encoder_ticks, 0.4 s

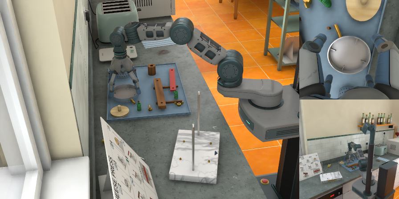R joints 24 -4 45 58 0 77 26, 679 -242 972, 0 0 -100, 69 -73 0, 160, tips 0 -90 157, 90 0 157, 0 90 157, -90 0 157. Torso joints 595. Base. Camera 767 1416 1927, -11 -84 -53, -99 16 -6
2322,2006,2565,2707,2052,2920,2344,160,0,-90,157,90,0,157,0,90,157,-90,0,157,595,0,0,2048

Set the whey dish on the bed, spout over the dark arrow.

2325,2006,2585,2749,2052,2858,2336,160,0,-90,157,90,0,158,0,90,158,-90,0,158,595,0,0,2048
